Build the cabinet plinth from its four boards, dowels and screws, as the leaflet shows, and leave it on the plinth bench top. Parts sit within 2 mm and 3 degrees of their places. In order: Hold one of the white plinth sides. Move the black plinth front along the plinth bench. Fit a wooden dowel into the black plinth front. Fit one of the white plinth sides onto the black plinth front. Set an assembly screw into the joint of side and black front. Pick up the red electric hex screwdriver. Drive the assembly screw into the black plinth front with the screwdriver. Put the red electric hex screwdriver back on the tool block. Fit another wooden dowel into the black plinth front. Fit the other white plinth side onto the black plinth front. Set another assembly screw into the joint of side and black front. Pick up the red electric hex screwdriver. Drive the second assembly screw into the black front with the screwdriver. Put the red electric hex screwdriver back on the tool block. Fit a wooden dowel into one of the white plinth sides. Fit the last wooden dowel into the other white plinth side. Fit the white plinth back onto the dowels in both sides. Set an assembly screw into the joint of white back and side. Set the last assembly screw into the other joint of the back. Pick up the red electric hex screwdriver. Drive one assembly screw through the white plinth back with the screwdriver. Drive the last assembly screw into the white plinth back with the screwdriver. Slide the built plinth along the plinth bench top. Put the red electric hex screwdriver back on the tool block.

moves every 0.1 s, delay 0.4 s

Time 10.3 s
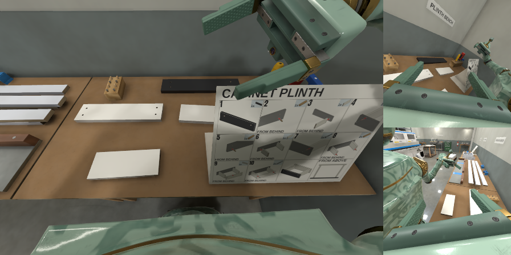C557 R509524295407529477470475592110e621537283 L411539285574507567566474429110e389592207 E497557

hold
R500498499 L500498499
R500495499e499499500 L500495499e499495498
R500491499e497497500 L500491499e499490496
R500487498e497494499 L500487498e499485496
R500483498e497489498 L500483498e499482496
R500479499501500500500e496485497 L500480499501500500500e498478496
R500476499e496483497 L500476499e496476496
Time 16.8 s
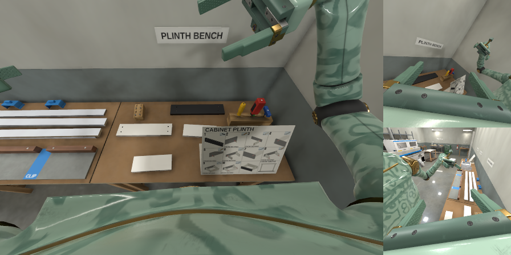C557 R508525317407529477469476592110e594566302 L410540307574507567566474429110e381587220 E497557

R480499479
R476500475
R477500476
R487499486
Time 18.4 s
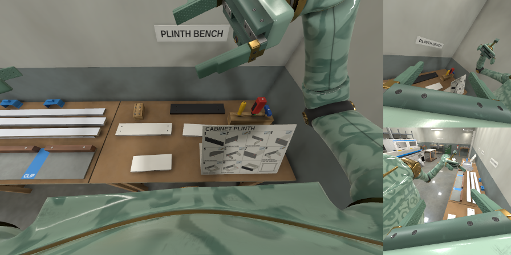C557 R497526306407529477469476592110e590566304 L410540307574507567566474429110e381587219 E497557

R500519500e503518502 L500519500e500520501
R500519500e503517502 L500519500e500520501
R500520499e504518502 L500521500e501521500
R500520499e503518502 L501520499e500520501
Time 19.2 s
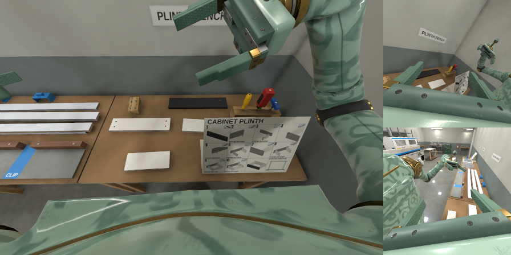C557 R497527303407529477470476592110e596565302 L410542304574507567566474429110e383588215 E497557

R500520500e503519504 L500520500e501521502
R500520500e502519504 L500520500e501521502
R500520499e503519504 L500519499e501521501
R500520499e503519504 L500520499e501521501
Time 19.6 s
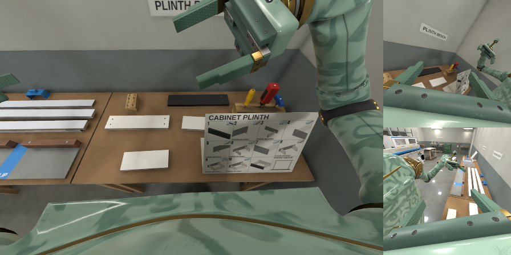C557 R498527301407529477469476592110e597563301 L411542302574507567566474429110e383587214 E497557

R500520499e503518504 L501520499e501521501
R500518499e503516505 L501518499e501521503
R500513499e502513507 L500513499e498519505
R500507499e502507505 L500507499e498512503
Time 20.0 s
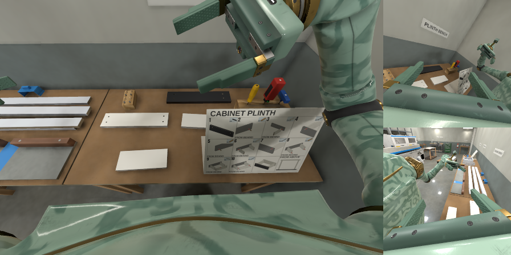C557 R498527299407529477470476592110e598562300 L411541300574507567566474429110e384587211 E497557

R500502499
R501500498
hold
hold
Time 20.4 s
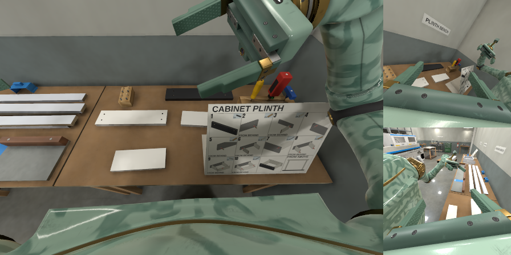C557 R498525295407529477470476592110e600559300 L411539296574507567566474429110e384587210 E497557

hold
E504500
E524499
E555498
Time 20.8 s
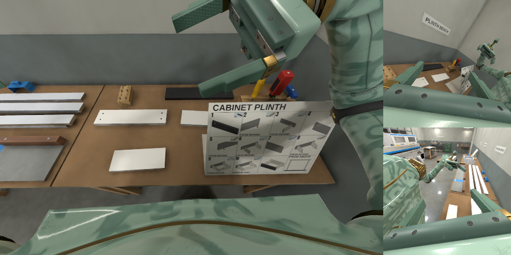C557 R498524295407529477470476592110e600559299 L411539296574507567566474429110e384587210 E497557

E589496
E613495
E623495
E615495
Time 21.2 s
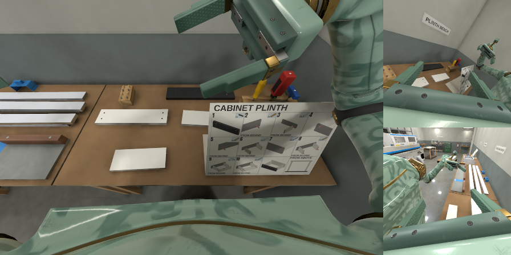C557 R500524295407529479472476593110e602559297 L413539298576507565564474428110e383587212 E499557

E589496
E554498
hold
hold
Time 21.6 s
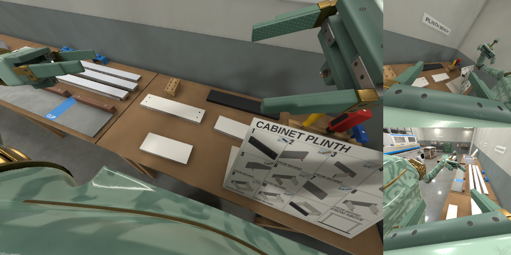C556 R526525289406529520513476596110e619559248 L448540328596507527528474408110e385587263 E523556

hold
hold
hold
hold
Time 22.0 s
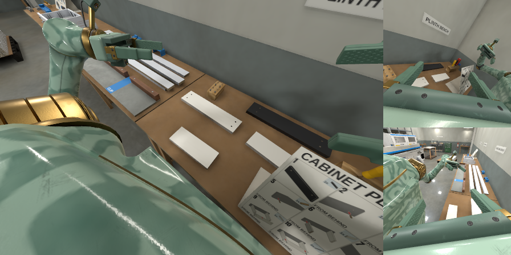C556 R542525279417529548542476587110e618560211 L480540340600507496498474404110e400587297 E541556

L504513495503504502500
L510528490505508505500
L513538487507511507500
L514543485508513509500
L514545485508513509500
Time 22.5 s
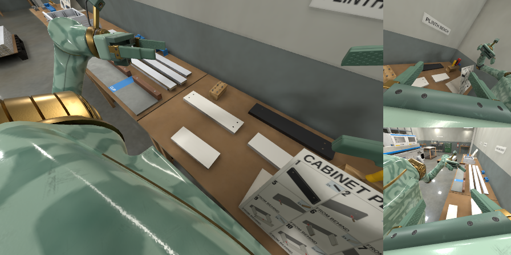C556 R542525278417529548542476587110e618560210 L481542339599508494496475403110e400588297 E541556

L515546485509513509500
L515546485509513509500
L514546485508513509500
L514545486508513509500
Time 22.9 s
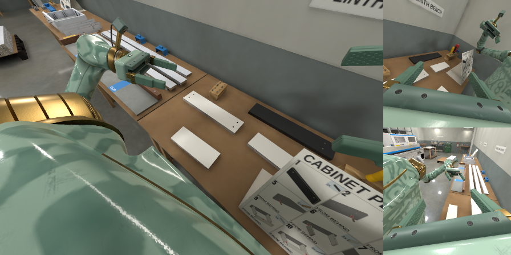C556 R542525278417529548542476587110e618560210 L487561333595521477480485403110e398586295 E541556

L514545486509513509500
L514546486509513509500
L513545486509513509500
L513545487509513509500
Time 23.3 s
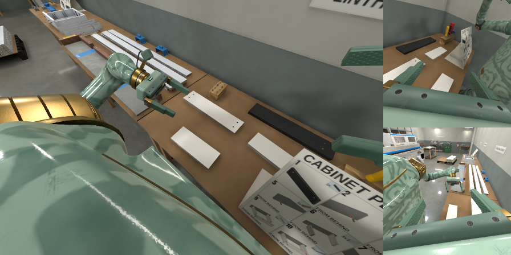C556 R542525278417529548542476587110e618560210 L493579327587535464465492407110e397583297 E541556

L514544487509513509500e516499524
L512539489508511508500e519504520
L510531492506509507500e517505515
L506518495504505504500
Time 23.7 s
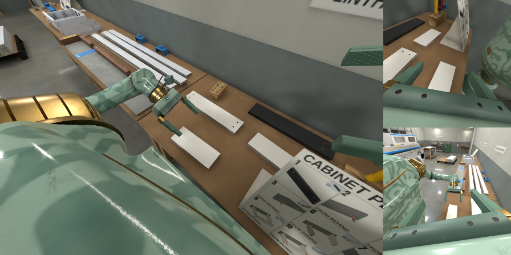C556 R542525278417529548543476587110e618560210 L499599321572551454447498415110e398579306 E541556

hold
hold
hold
hold
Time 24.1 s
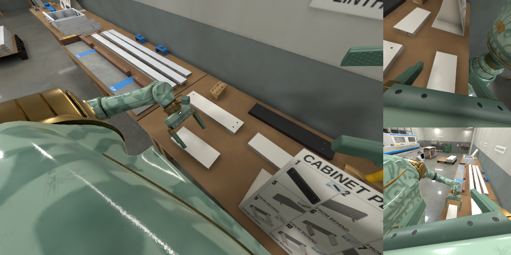C556 R542525278417529548542476587110e618560210 L504616317558564449434500425110e405580315 E541556

hold
L500513500
L500526501500499501500
L500530501
L500527500
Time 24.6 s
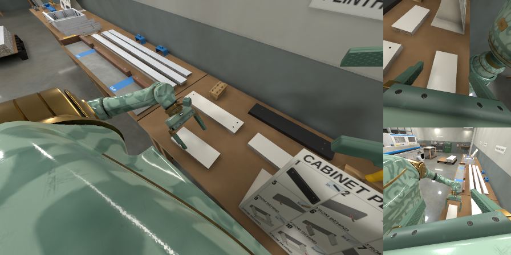C556 R542525279417529548542476587110e618560210 L504616317558564449434500425110e406581315 E541556

L500523499501499500500
L501519499
L501516499
L501514499
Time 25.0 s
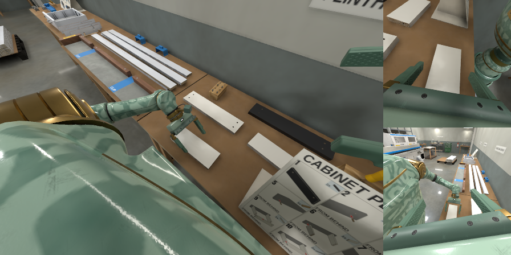C556 R542525279417529548542476587110e618560210 L504627317557565450435499424110e407583314 E541556

L501508499
L500502500
hold
hold
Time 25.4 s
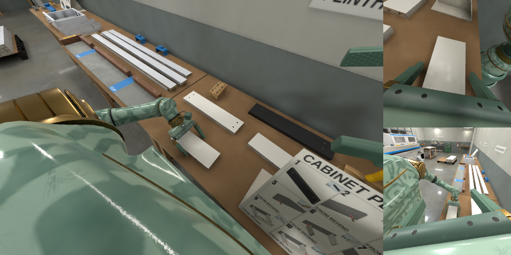C556 R542525279417529548542476587110e618560210 L504635317558565451435500424110e409587312 E541556

L500500500500500501460
L500500499500500500460
L500500499500500500460
L499500499500500500490
L500498500500500500490
L500492500500500500490
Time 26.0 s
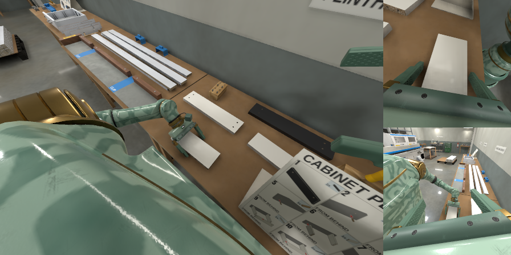C556 R542525279417529548542476587110e618560210 L504636317558565451435500424089e410587311 E541556

L500485500e497498501
L499482499
L499482500
L500482500
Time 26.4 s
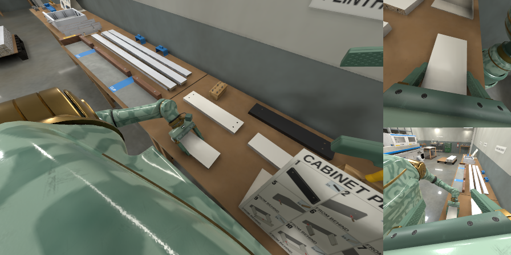C556 R542525279417529548542476587110e618560210 L504636316557565451435500424090e410587311 E541556

L500483500
L500489500
hold
hold
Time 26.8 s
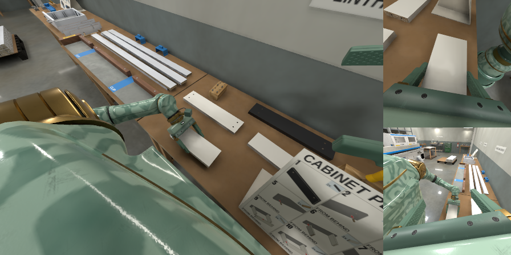C556 R542525278417529548542476587110e618560210 L504627316557566451435500424090e408584313 E541556

hold
Re503492494
Re508480485
R499499499e511471479
Re510469479
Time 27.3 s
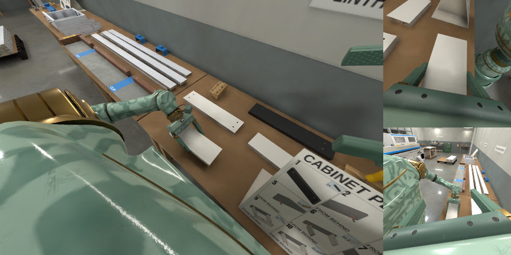C556 R542525278417529548542476587110e618560210 L504625316557565451435500424090e407583314 E541556

Re507469481
Re505470482
Re503471484
hold
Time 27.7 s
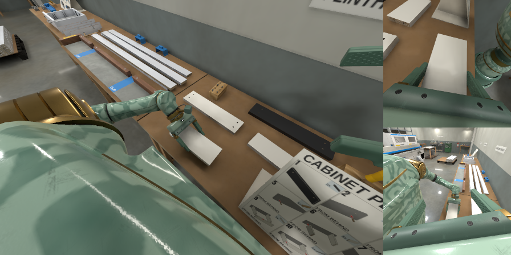C556 R542525278417529548542476587110e622549203 L504625317558565451435500424090e407584314 E541556

Re500492496
hold
hold
R501499501 L499497499
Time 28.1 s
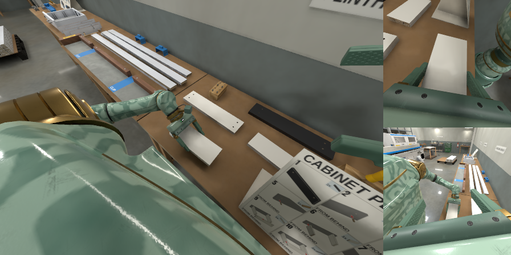C556 R542525278417529548543476587110e623539197 L504625317558565451435500424090e407583314 E541556

R512496508 L499489500
R525493515 L500480500
R534491521 L500472500
R539490524 L499469499
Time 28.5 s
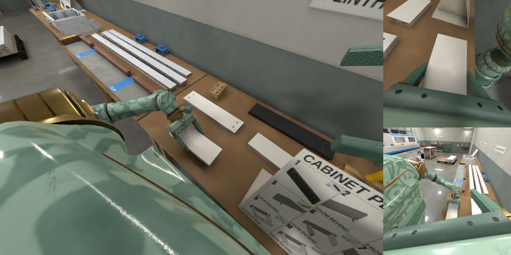C556 R542525279417529549543476587110e623537196 L504625317557565451435500424090e407584314 E541556

R542489525 L499471499e498493505
R543489524 L499476500
R544491519 L500486500
R542495509 L500495499
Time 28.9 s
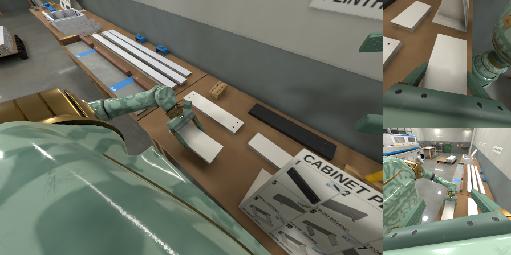C556 R554522286417529548543476587110e623538200 L504616317558566451435500424090e406579316 E541556

R527505486
R510514466
R500516460
R496514465
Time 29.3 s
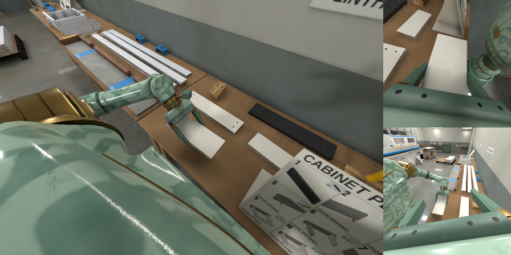C556 R571519295417529548542476587110e623536205 L504608317558565451435500424090e405577317 E541556

R496508480
hold
hold
hold
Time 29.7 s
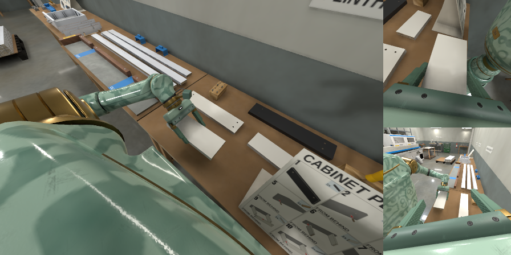C556 R578523284418529549543476587110e623540193 L504607316558565451435500424090e405578318 E541556

hold
hold
hold
R499499499
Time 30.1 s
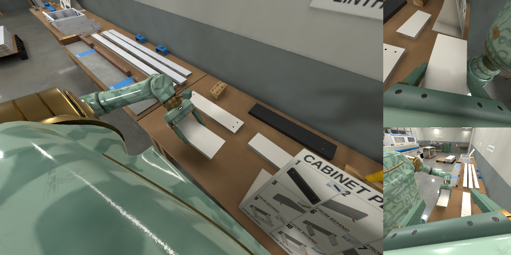C556 R577525279418529549543476587110e623541187 L504608316558565451435500424090e405578317 E541556

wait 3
B501501503
B502505511
B504512522
B506518534
B508523545
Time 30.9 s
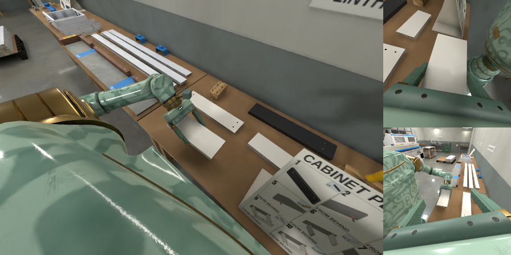C556 R577525279418529549543476587110e623541187 L504607316558565451435500424090e405578317 E541556

R499500501 B509528555
B510532562
B511536568
B511538573
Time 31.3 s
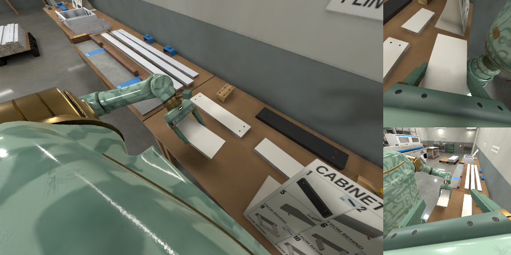C556 R577525279418529549543476587110e623541188 L504607316558565451435500424090e405578318 E541556

B512540577
B512540577
B512539575
B511538573
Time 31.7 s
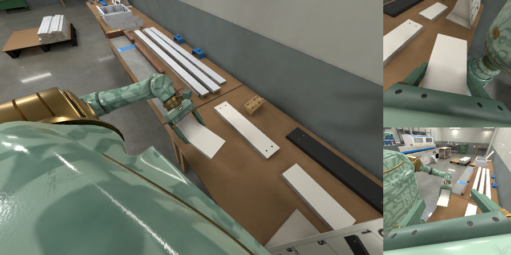C556 R577525279418529549543476587110e623541188 L504607316558565451435500424090e405578317 E541556

B510535568
B510532562
B509528553
B508523544
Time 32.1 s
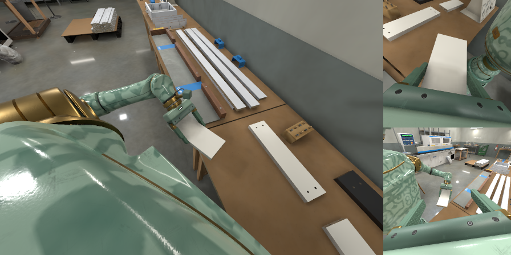C556 R577525279417529548543476587110e623541193 L504608316558565451435500424090e402577317 E541556

B506517533
B504511522
B501505510
hold
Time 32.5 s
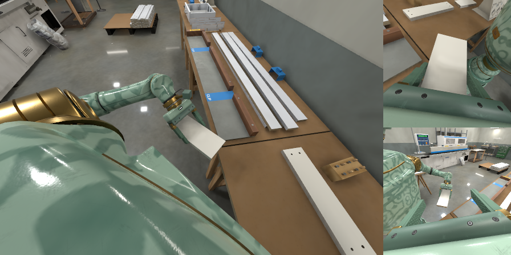C556 R577525279418529548543476587110e623541187 L504608316558565451435500424090e405577317 E541556

hold
hold
hold
hold
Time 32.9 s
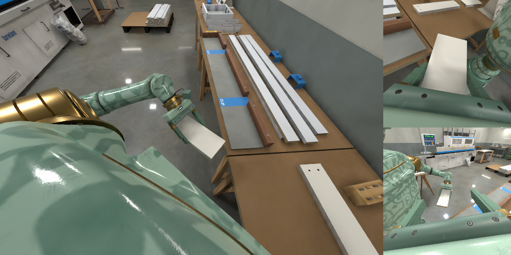C556 R577525279418529549543476587110e623541187 L504608316558565451435500424090e406577317 E541556

hold
hold
E490498
E471494
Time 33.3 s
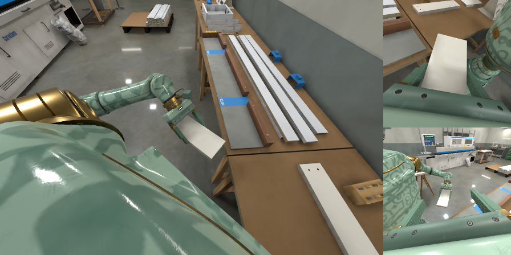C556 R577525279418529549543476587110e623541187 L504608316558565451435500424090e405577317 E541556

E443488
E414481
E387475
E364471
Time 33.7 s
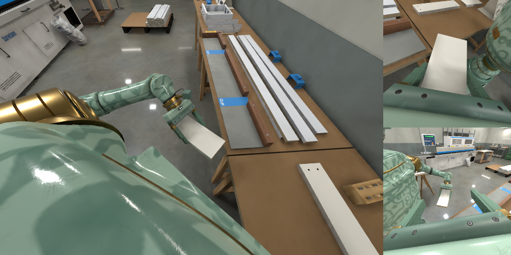C556 R576525280417529548542476587110e624541188 L503608316558565451436500423090e405578316 E541555

E347467
E336465
E332464
E336465
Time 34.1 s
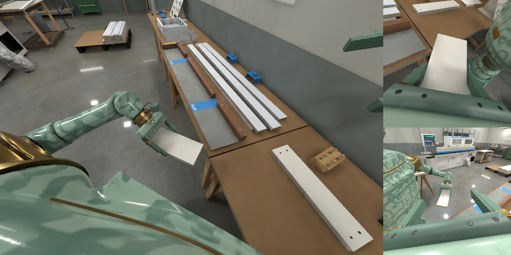C552 R558526300406529519513476596110e631542228 L477609312570565472463500407090e383579281 E523551

E347467
E365471
E388476
E416482
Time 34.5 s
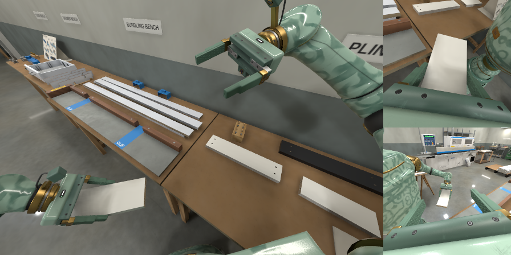C543 R501529319415529455448476582110e603545311 L431612277572565523531500405090e378582193 E483543

E447489
hold
hold
hold
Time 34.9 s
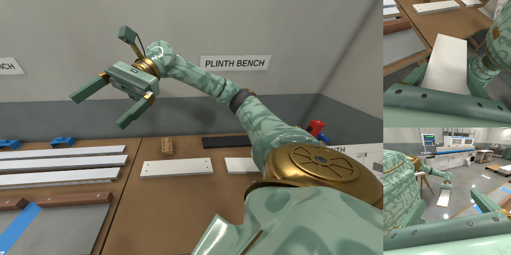C536 R449532302457529415410476537110e537548354 L416614227545565561580500440090e422584128 E448535

hold
hold
hold
hold
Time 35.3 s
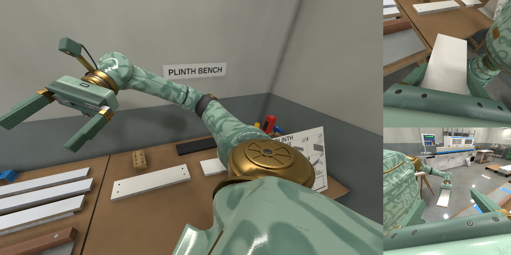C533 R437533291473529408405476520110e514549359 L418615212534565568590500456090e441585116 E437533

Re497509499
Re489521496
Re484528493
Re481531490
Re479531487
R501500500e478529485
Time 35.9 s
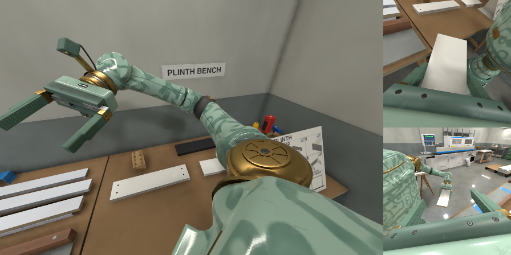C533 R436533291473529408405476520110e511553358 L418615211533565568590500456090e442585115 E437533

Re476529482
R500500500e474527479
Re473524477
Re473521475
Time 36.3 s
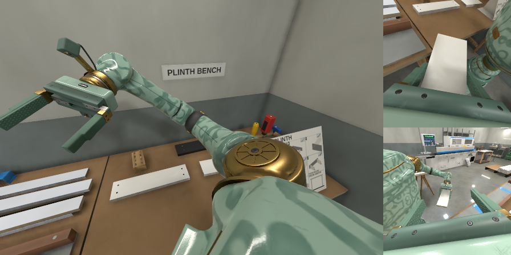C533 R436533291473529408405476520110e503566353 L418615211533565568590500456090e442585115 E437533

R501500499500500500500e475517476
Re485509485
hold
hold
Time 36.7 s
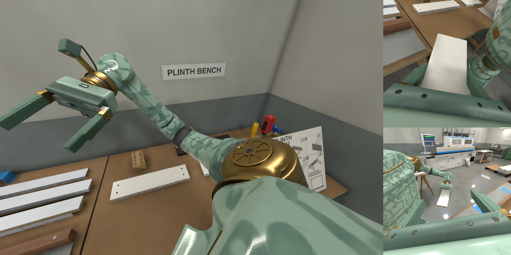C533 R436533291473529408405476520110e491577343 L418615211533565568590500456090e442585115 E437533

hold
hold
R518496499494495494500
R537493498488490488500
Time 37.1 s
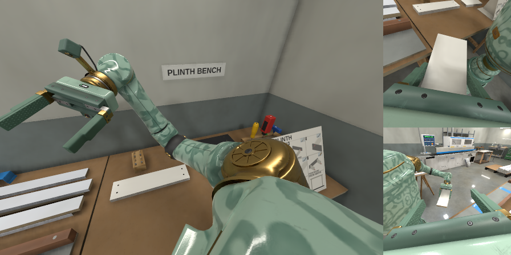C533 R436533291473529408405476520110e487579339 L418615211533565568590500456090e442585115 E437533

R551491499485485485500e503520488
R558490502484482483500e501524483
R559490507483480483500
R559491514483479483500
R557491523484478484500
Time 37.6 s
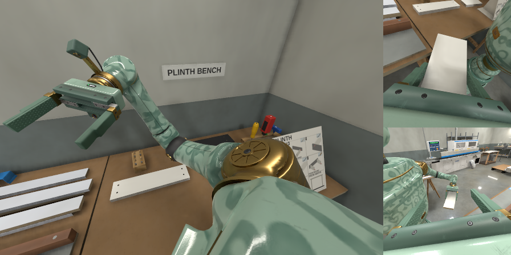C533 R447531290485520403401489513110e488584336 L418615211533565568590500456090e442585115 E437533

R553492530486478486500e501517482
R549494535487477488500e501514484
R547495540487476489500e503513487
R544495543487476490500e506511491
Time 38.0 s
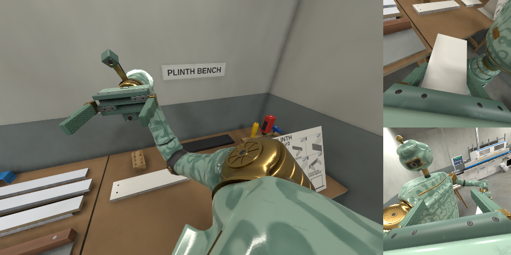C533 R472526295516495401402514484110e490594329 L418615211533565568590500456090e442585115 E437533

R542495546488476492500e509510495
R541496548489475494500
R539497549490475496500
R538498549490476498500
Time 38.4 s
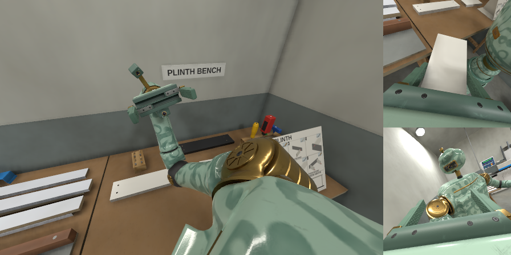C533 R492524311543471415417524450110e492600323 L418615211533565568590500456090e442585115 E437533

R536500550490476499500
R535502552491476501500
R533506553492476504500
R531511552493477506500
